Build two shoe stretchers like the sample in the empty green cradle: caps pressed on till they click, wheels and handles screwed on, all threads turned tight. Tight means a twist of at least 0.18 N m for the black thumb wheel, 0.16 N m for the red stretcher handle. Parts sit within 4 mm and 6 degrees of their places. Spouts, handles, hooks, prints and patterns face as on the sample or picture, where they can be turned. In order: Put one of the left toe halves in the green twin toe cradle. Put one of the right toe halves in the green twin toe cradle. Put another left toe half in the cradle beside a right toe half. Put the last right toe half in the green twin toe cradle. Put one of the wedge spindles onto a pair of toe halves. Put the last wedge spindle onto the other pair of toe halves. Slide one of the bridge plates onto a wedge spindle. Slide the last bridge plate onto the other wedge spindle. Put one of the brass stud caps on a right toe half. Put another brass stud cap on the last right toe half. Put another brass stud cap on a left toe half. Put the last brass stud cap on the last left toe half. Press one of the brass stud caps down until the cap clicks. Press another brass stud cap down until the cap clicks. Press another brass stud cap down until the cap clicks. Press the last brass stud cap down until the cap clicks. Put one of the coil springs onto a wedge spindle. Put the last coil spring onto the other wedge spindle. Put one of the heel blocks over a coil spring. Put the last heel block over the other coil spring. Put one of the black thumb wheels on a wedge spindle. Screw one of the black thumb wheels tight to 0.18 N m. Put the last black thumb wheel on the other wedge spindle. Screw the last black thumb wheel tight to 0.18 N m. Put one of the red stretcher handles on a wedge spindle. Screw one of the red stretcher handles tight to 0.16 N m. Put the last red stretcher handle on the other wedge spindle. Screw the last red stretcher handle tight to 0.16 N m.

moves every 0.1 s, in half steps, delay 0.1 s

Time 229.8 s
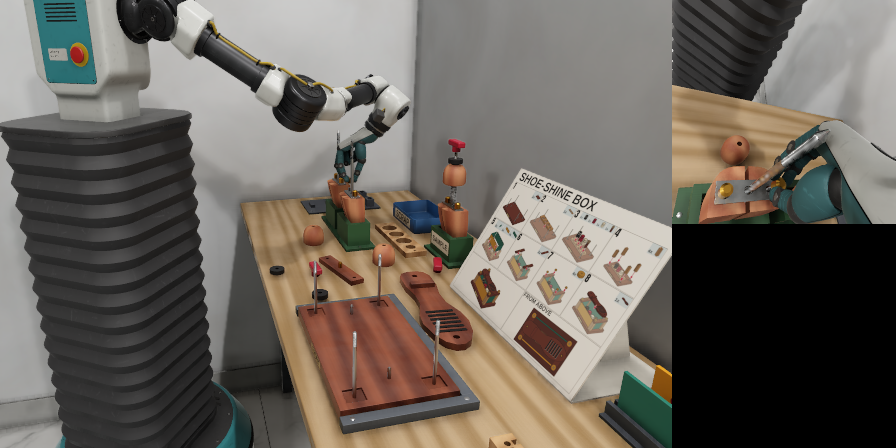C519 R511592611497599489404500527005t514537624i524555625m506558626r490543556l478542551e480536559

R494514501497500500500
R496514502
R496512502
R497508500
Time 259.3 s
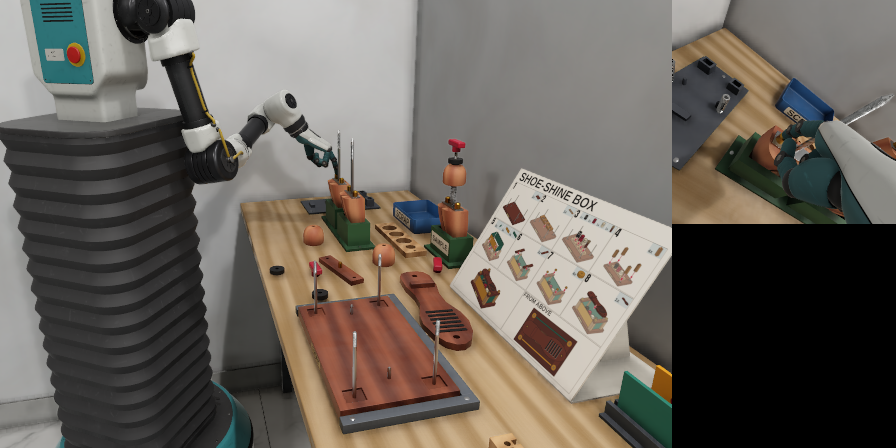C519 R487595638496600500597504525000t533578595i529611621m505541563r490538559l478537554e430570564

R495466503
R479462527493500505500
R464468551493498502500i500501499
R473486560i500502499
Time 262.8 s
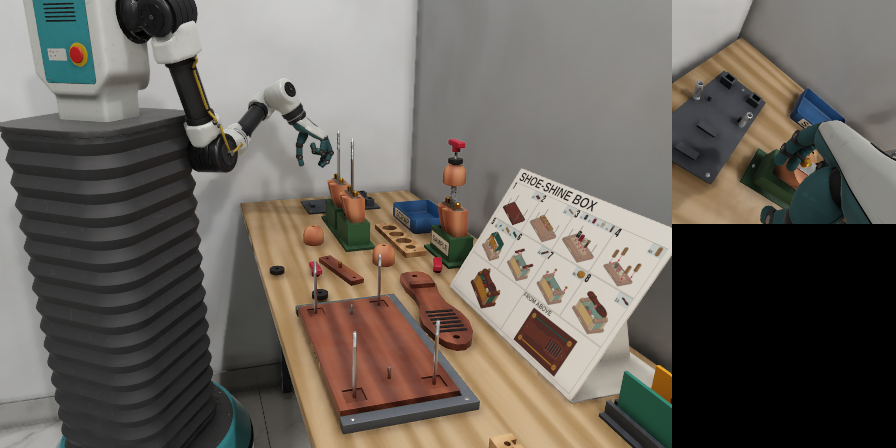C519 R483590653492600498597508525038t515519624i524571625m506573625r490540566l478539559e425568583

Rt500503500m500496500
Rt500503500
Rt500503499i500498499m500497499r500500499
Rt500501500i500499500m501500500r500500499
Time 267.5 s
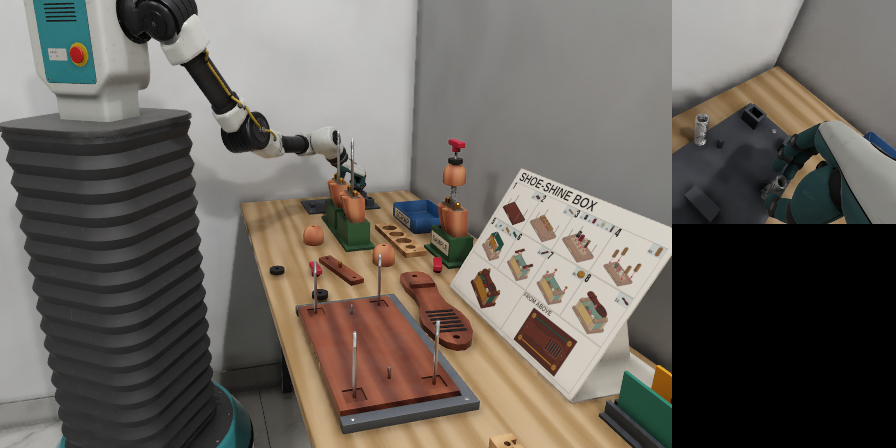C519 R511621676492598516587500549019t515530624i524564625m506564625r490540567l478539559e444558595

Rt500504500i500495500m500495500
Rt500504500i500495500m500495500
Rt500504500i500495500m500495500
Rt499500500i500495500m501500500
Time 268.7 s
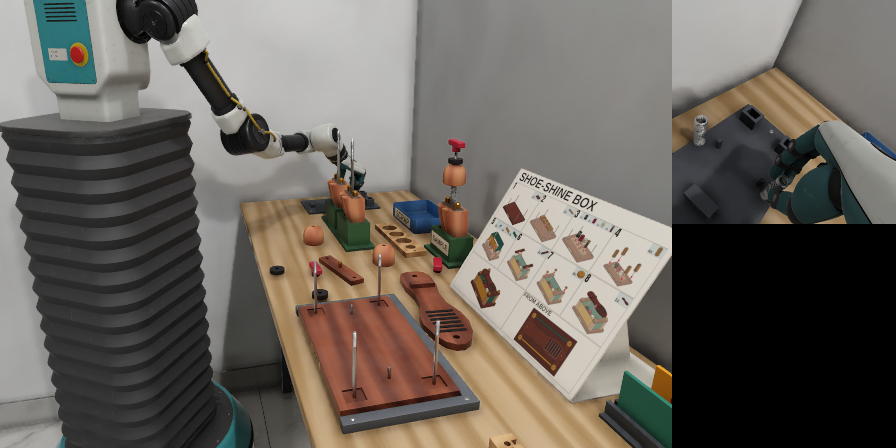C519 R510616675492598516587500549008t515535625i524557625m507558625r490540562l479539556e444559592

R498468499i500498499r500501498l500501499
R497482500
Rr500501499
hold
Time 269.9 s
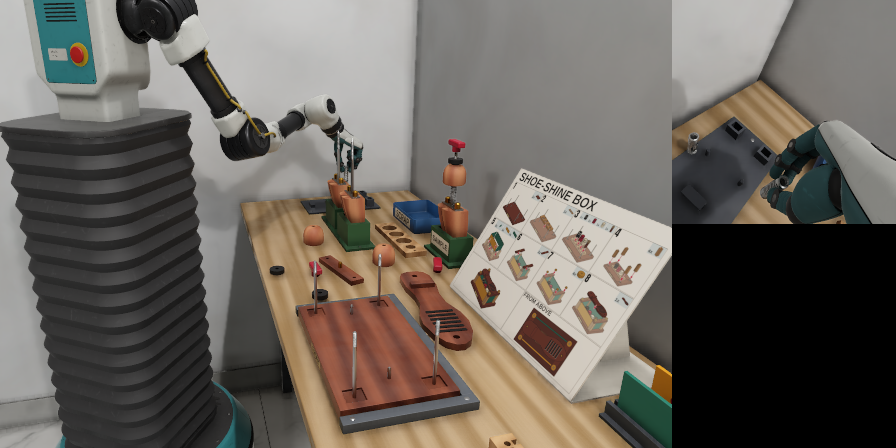C519 R508594669494599511589500545008t516535625i524557625m507558625r490541560l478541554e445561586

R489404450493512505500t501508497m499495498r499501499
R493404448498512506500r500501498
R496404448502512504500t500507498i499497499l500501499
R494402449503510500500
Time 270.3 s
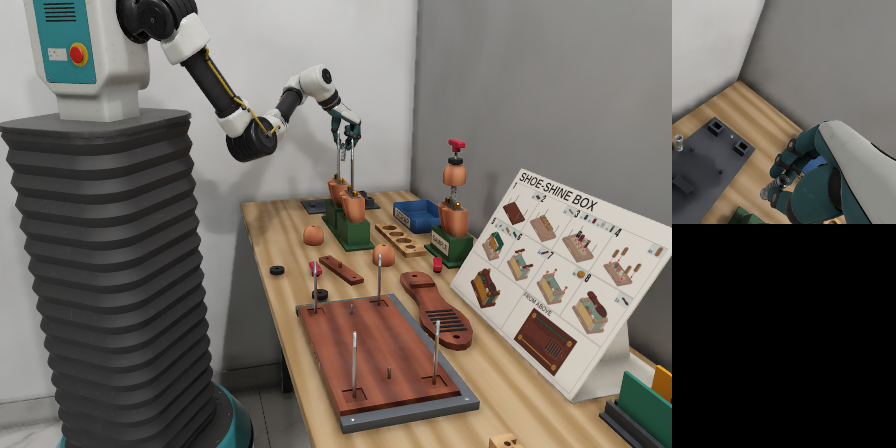C519 R507574658492599510593503536007t516535624i524557625m506558625r490542558l478541553e452559580

R492402453502508497500
R490402451502508497500
R489406450501508496500
R487426449500508497500
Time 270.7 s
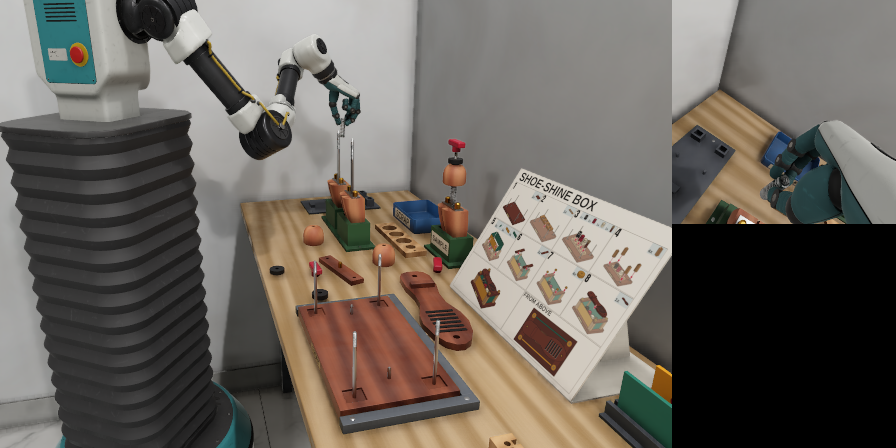C519 R505554647496599513595500530007t516535624i524557625m506558625r490542558l478542553e461554573

R486448450500506497500
R487470462500506500500
R490486474499504502500
R493494489
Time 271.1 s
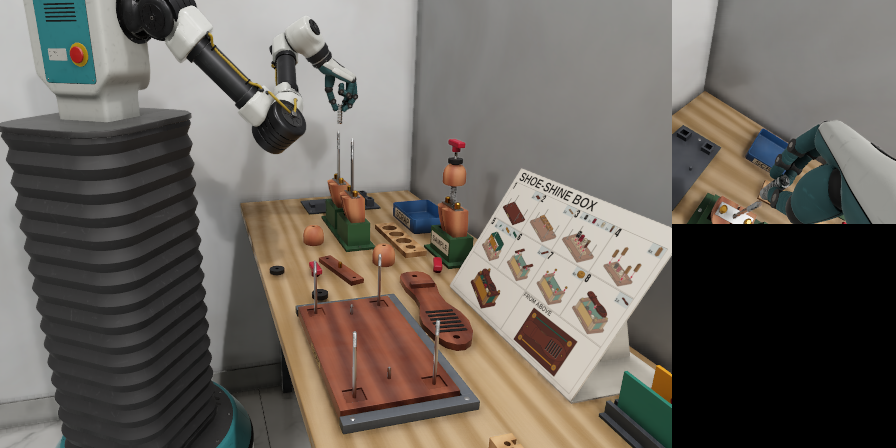C519 R503547639498599513597499526007t516535624i524557625m506558625r490542558l478542553e469548563

hold
hold
hold
hold
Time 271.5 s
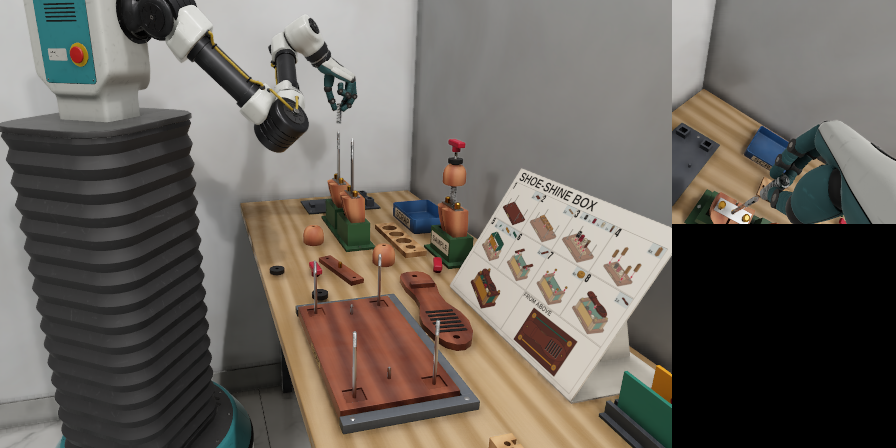C519 R503547638497599513597499526007t516535624i524557625m506558625r490542558l478542553e469548562

hold
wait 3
R498506503t500511497i499496499m500494498
R495514503501500498500t500514495i499494498m500492496r499500499l501500499
R495524503
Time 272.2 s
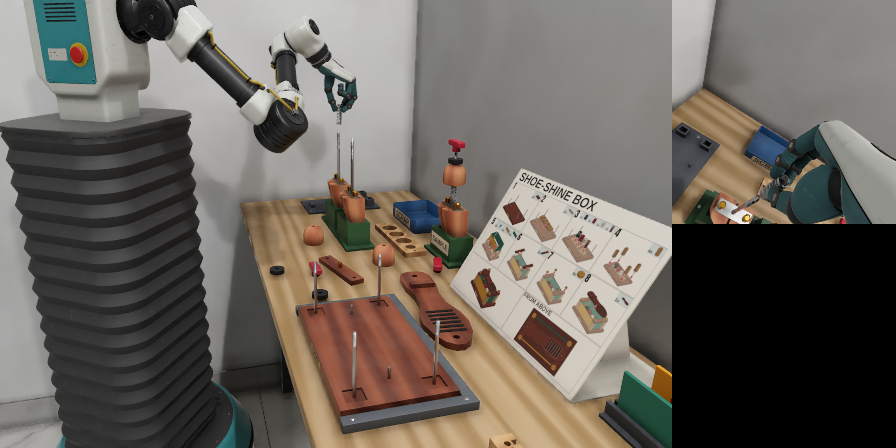C519 R503549639497599513597499526006t516536624i524557625m506558626r490542557l478542552e468549562

R495528503r500501499
R496532502r500501499l500500499
R497534500
R499542502499500502500
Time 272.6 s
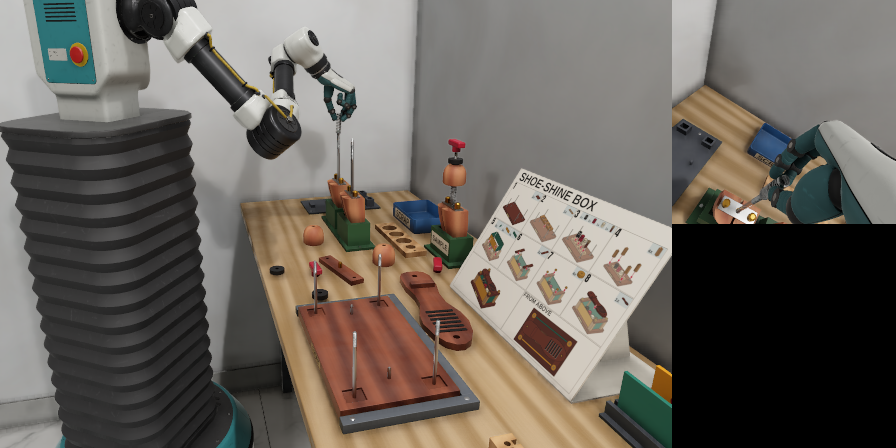C519 R503556639498599513597499526006t516536624i524556625m506558625r490543556l478542551e465552560

R500548503499502504500
R499538502
R499522502500500500500
R494510501501500496500
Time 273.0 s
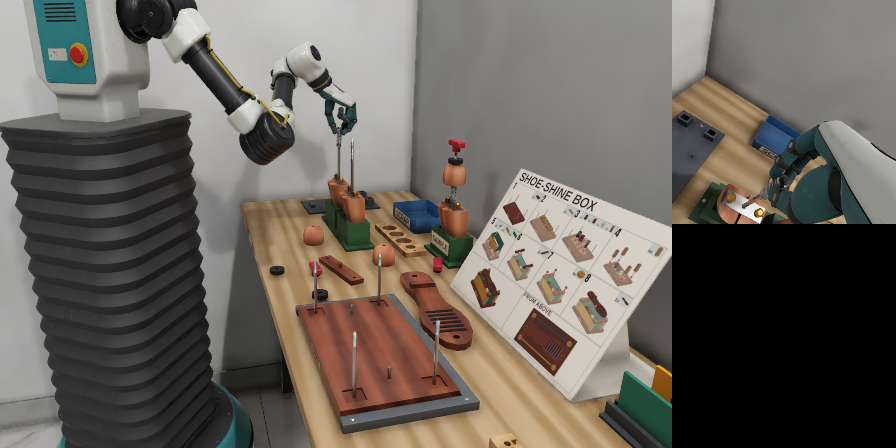C519 R503565639496599513597501526006t516536624i524556625m506558625r490543556l478541551e461555558

R493502499502500491500
R491500498503500490500
R490500500503500490500
R492500501503500490500
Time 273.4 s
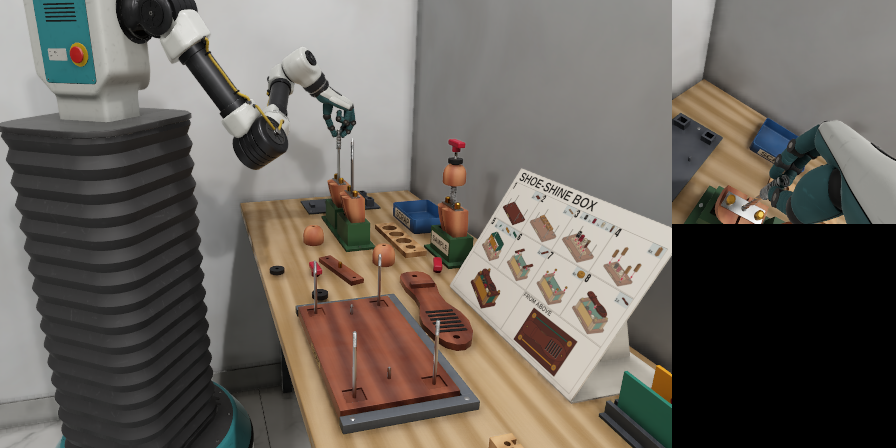C519 R502566639502599515597494525006t516536624i524556625m506558625r490543556l478541551e457558557

R494500501502500491500
R497504500500500497500
R499506502498500506500
R502502501
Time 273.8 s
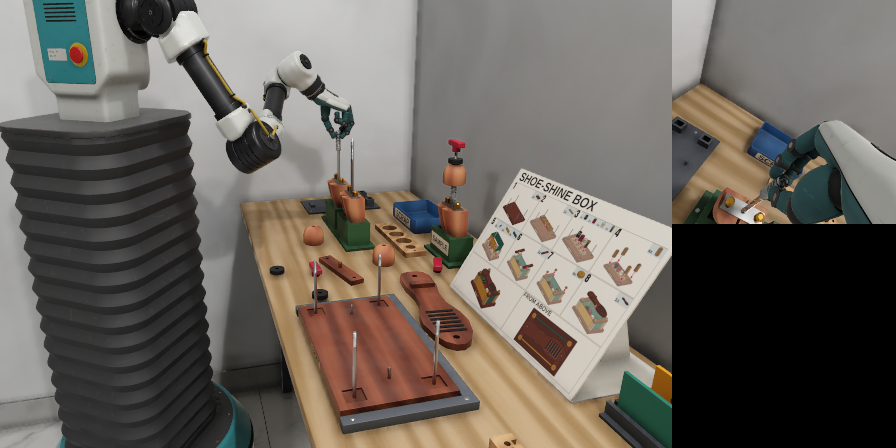C519 R502567639504599515596492525006t516536624i524556625m506558625r490543556l478541551e455559557

hold
hold
hold
R497508500503500502500t500511497i499496499m500493498
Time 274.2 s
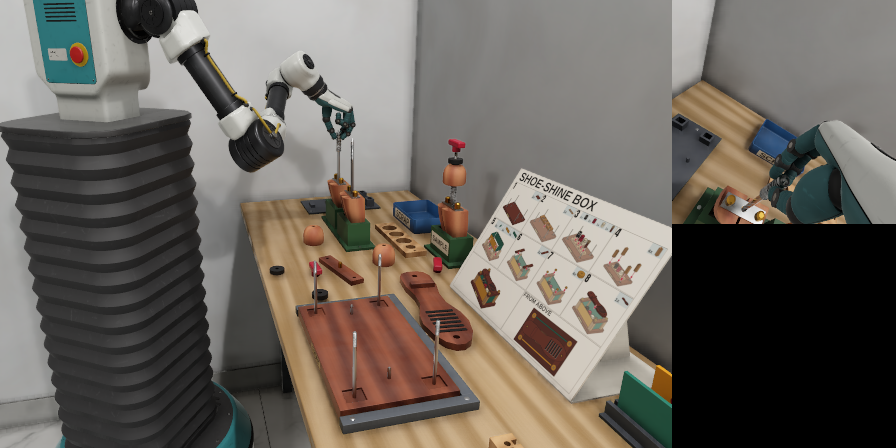C519 R502567638503599514596493525006t516536624i524556625m506558625r490543556l478541551e456559557

R499520502509500505500t499509498m500494498
R501540498518500509500t499508498i499497499m500495498
R504556495524500514500t500507498
R504562495524500514500i500498500
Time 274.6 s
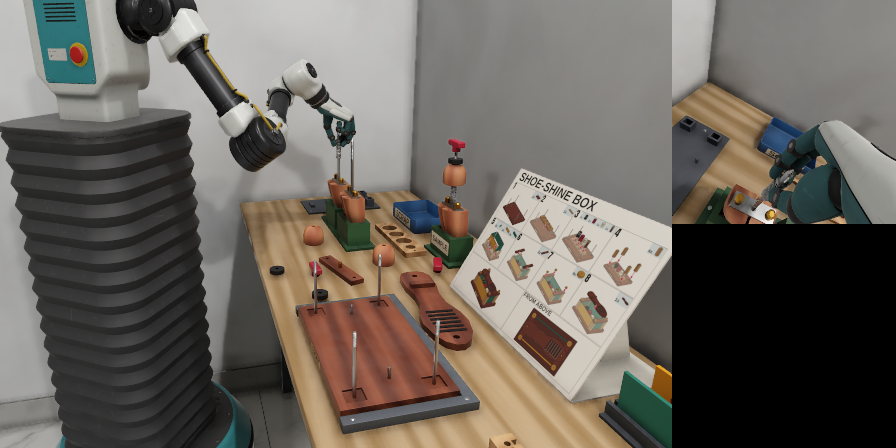C519 R503575639496597526597497525007t515535625i524556625m507558626r490543556l478541551e459555545

R501556498520500511500t501507498l500500501
R497546500512500507500t501506498r500500501
R496534502i499498499r500499501l501500501
R499526502r500499501
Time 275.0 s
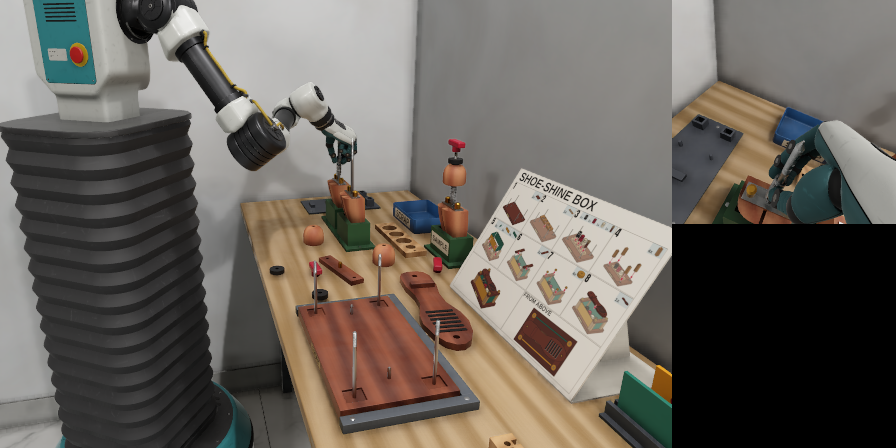C519 R503586638491593535597500525007t515535624i524557626m507557625r490543557l478541552e457554539

R499518502m499496498
R499510502r500500501l500499501
hold
hold
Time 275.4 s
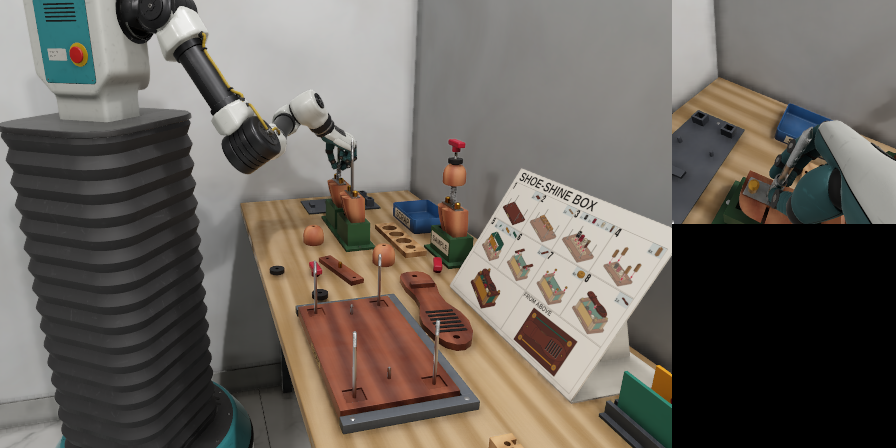C519 R503589638491593535597500525007t515535624i524557626m506557625r490542558l478541553e456555540

Rt501504499m500498499
Rt500501500i500499500m500499500
Rt500499500i500501500m500501500
Rt500497500i500503500m500503500
Rt500495500i500505500m500506500
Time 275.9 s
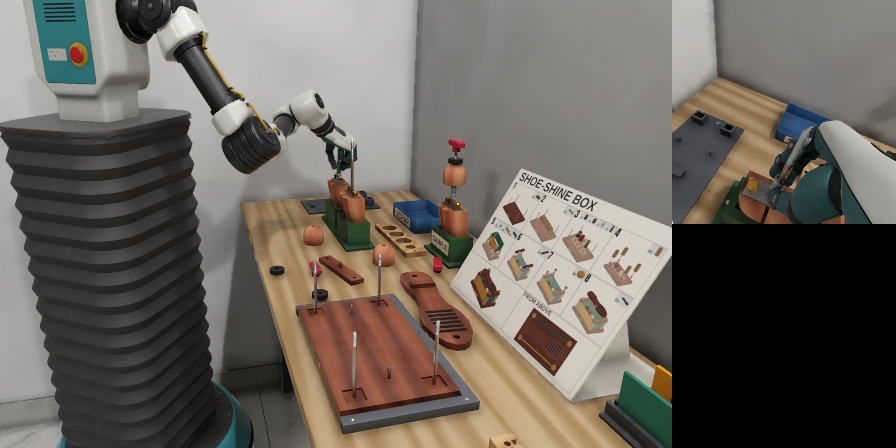C519 R503589638491593535597500525010t515533625i524558626m506558625r490542558l478540553e456555540

Rt500491500i500511500m500510501r500500502l501499502
Rt500494500i500508500r500501503l501498503
Rr500498506l501498503
Rm501501500l501499503
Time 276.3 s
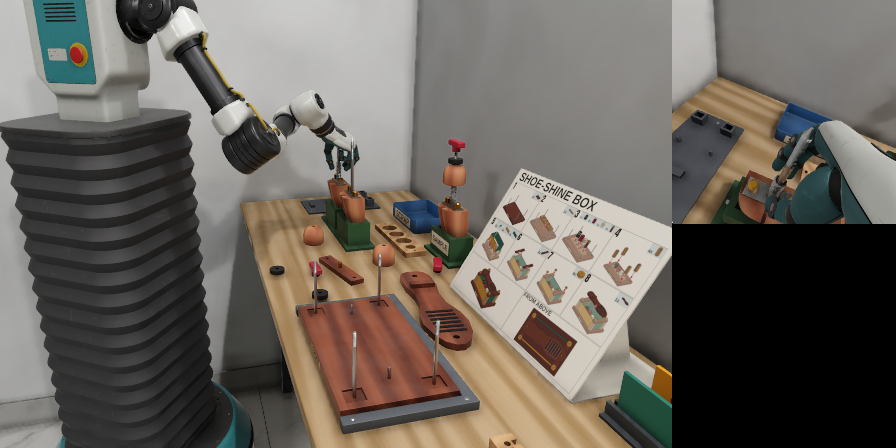C519 R503589638491593535597500525026t515526625i524567626m506567626r490542561l479539555e456555540

Rl500500502
R497496500r500500502
R501492493l500500501
R507484482r500500501l500500501
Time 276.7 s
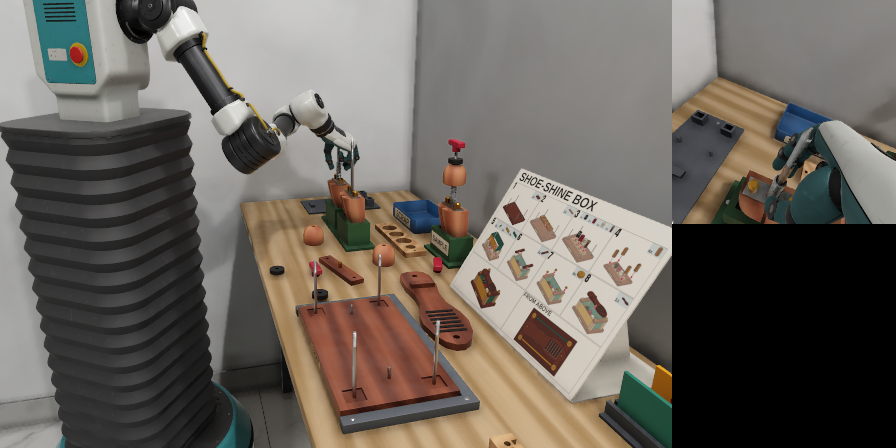C519 R503589638491593535597500525027t515526624i524568626m507568626r490540565l479538558e456555540

R518472471497500500500
R531464471496502502500l500501501
R556464504492506507500
R572468545491508511500
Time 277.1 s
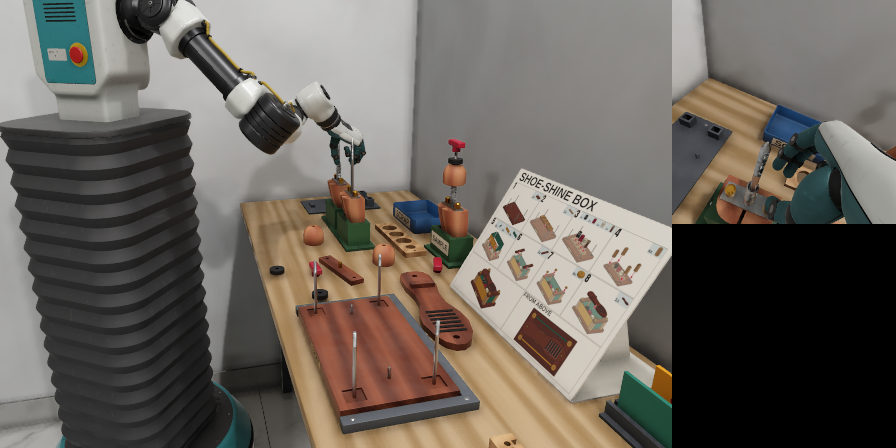C519 R511582633490594532597503523027t515526624i524568626m507568626r490540566l478539559e469541534

R556476581502502514500
R529484598516494515500
R503488592516486515500
R488488575510480513500
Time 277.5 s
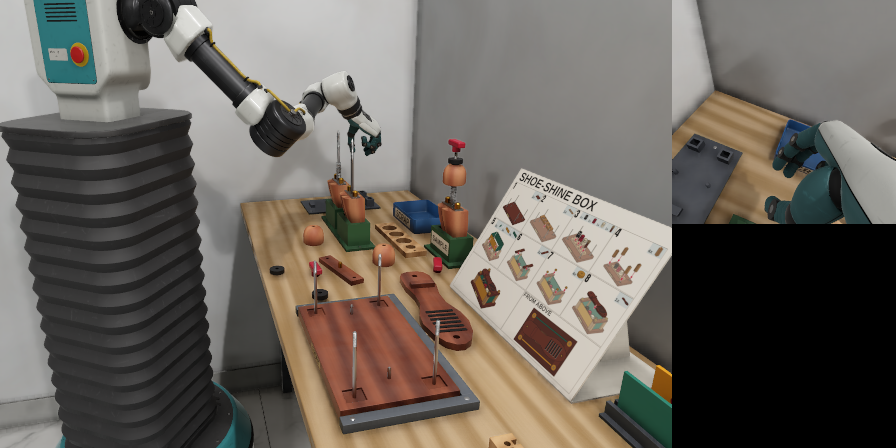C519 R518579652478590537596513527027t515526624i524568626m507568626r490540566l478539559e468549556

R486490553504482508500
R492494532502488501500
R496496515
hold
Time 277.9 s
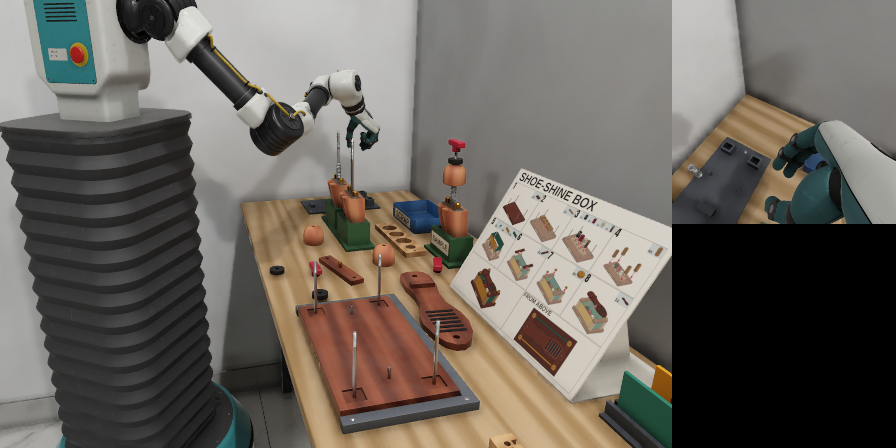C519 R517578660471589536592515536027t515526624i524568626m507568626r490540566l478539559e466551566

R497496500500500500500
hold
hold
B501501500
B507504500
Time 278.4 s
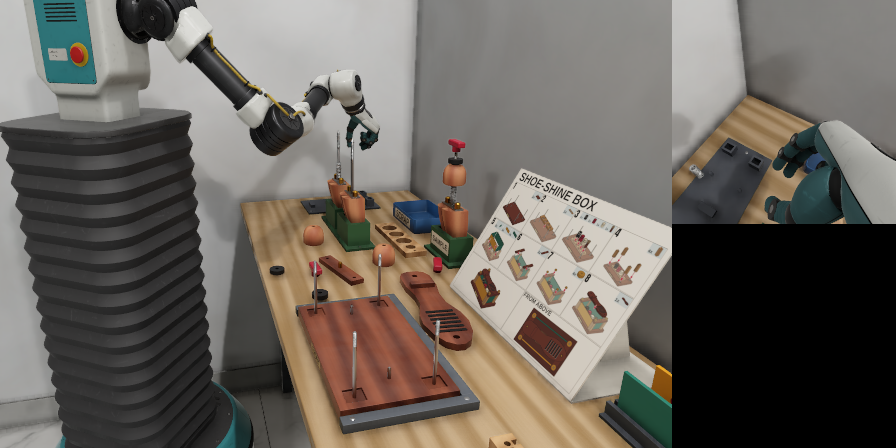C519 R517578660471589536592516536027t515526624i524568626m507568626r490540566l478539559e466551566

B517511500
B527518500
B534522500
B536522500
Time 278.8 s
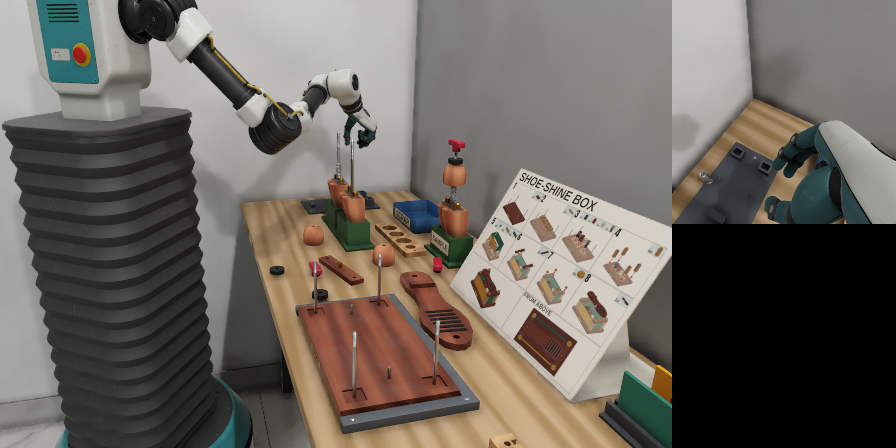C519 R514578672471589536592515536027t515526624i524568626m507568626r490540566l478539559e463551579

B531519500
B522514500
B509506500
hold
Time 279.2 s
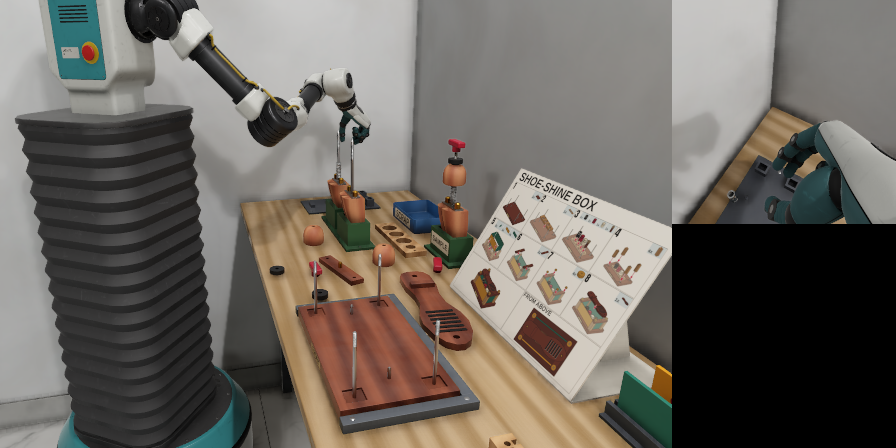C519 R511578685471589535592516536027t515526624i524568626m507568626r490540566l478539559e462550589

R498494486
hold
hold
hold
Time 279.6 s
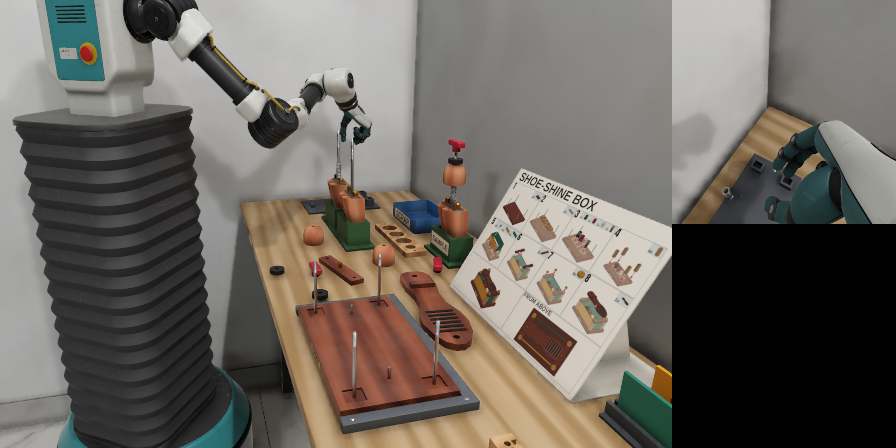C519 R512578682471589536592515536027t515526624i524568626m507568626r490540566l478539559e461551589

hold
hold
hold
hold
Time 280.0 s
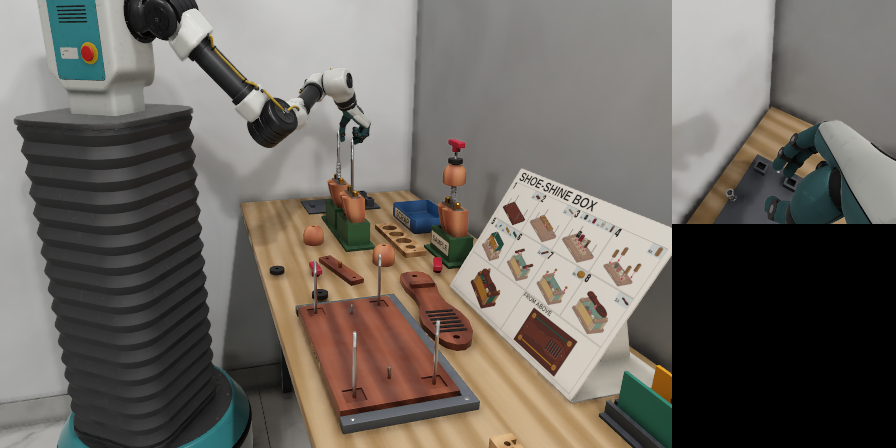C519 R512578683471589536592516536027t515526624i524568626m507568626r490540566l478539559e461551589

hold
R493504505500498497500
R490514512498494496500
R487528523496488492500
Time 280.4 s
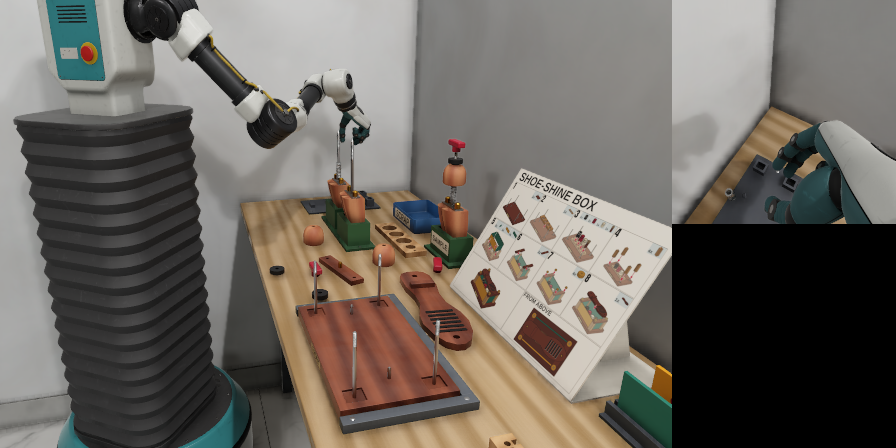C519 R511580684471589535591514538027t515526624i524568626m507568626r490540566l478539559e460552590

R484544533493482487500
R479562542491476483500
R474572548489472481500
R473578550491472480500
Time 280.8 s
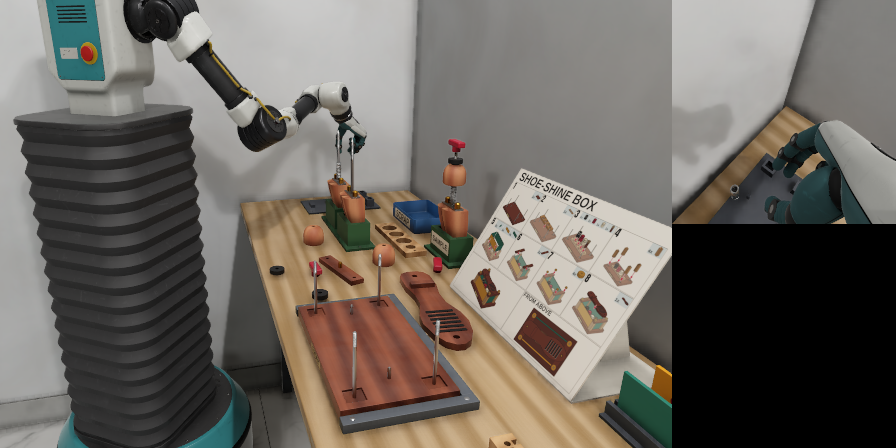C519 R507593692476594524585508552027t515526624i524568626m507568626r490540566l478539559e451557602

R473576550491472480500
R473566543489474481500
R480550535493480484500
R487534523496486489500
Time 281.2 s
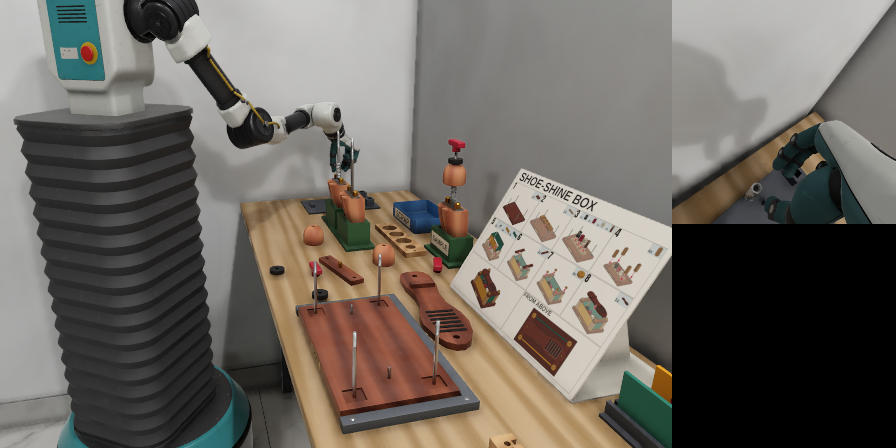C519 R503607701484598515575502566027t515526624i524568626m507568626r490540566l478539559e444558612

R491520511498492493500
R495506503
R496500499
hold
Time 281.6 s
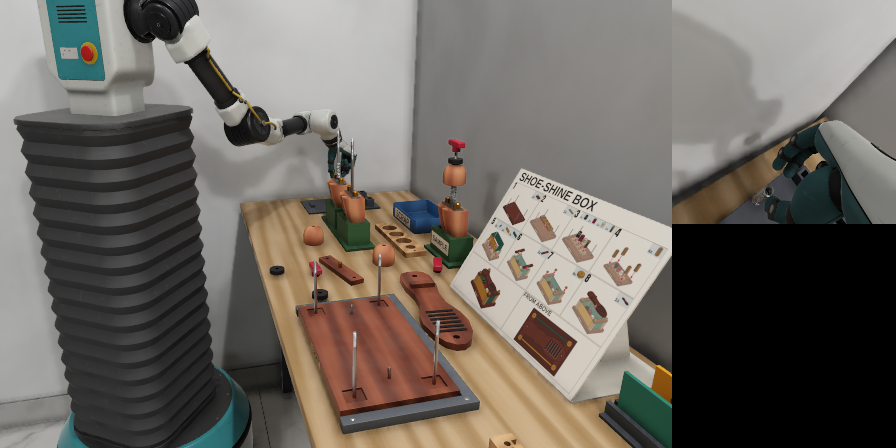C519 R502611703488598512571500570027t515526624i524568626m507568626r490540566l478539559e441557617

hold
hold
hold
R500496497
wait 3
R496506499
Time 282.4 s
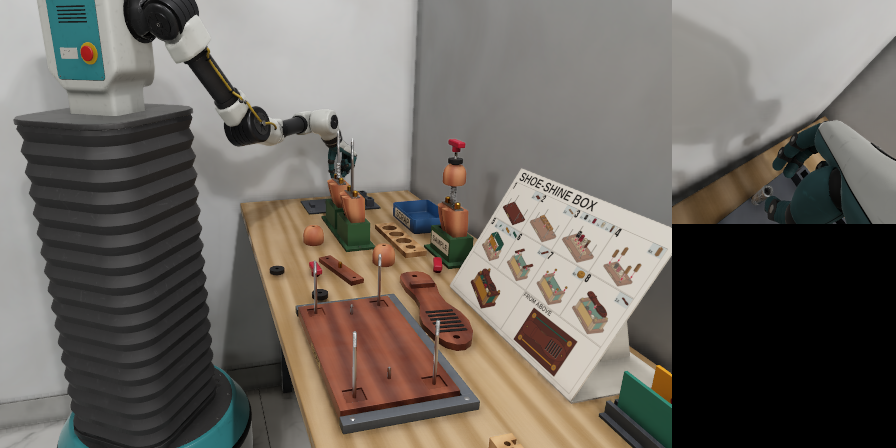C519 R502611703488598512572500570027t515526624i524568626m507568626r490540566l478539559e441557616

R496518499
R494530501
R496536502
R496532499
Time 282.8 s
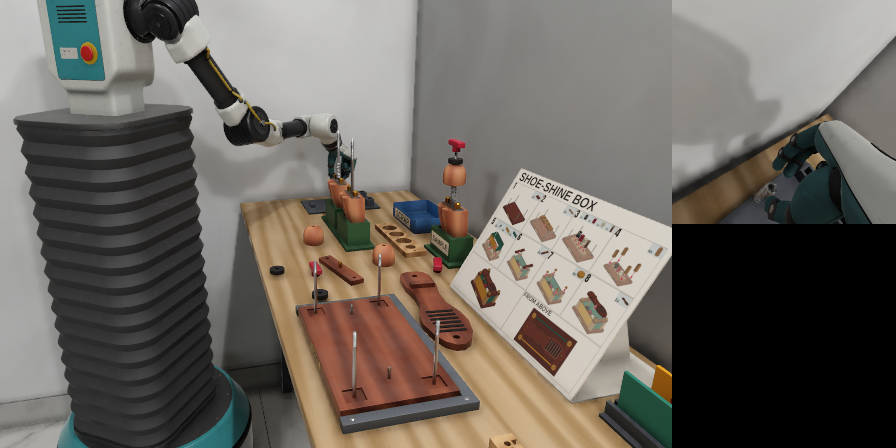C519 R502617703488598512571500570027t515526624i524568626m507568626r490540566l478539559e440557618

R496520499
R497510498
hold
R498496499
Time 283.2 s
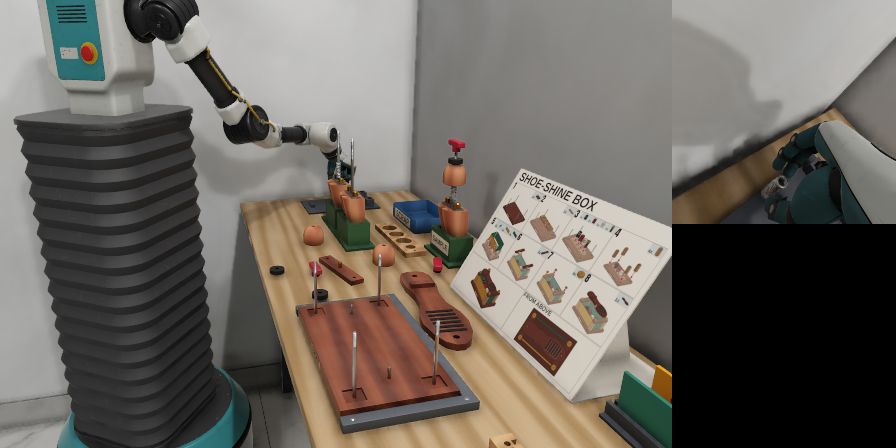C519 R502621703488598512571500570027t515526624i524568626m507568626r490540566l478539559e440557619

Rt500506500i500494500m500494500
hold
Rt500505500i500494500m500494500
Rt500505500i500494500m500494500
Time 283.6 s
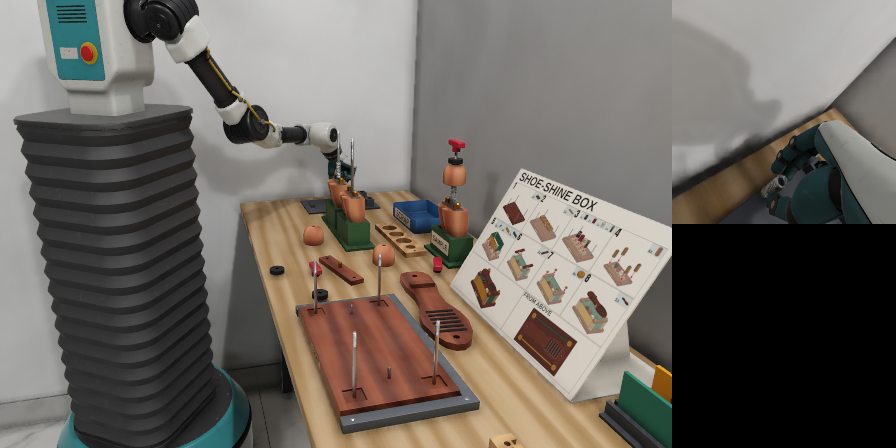C519 R502621703488598512572500570016t515531625i524562626m507562626r490540566l478539559e440557619

Rt500505500i500494500m500494500
Rt500505500i500493500m500494500
Rt500500499i499493499m500498499
Rt500505498i499497498m499498498
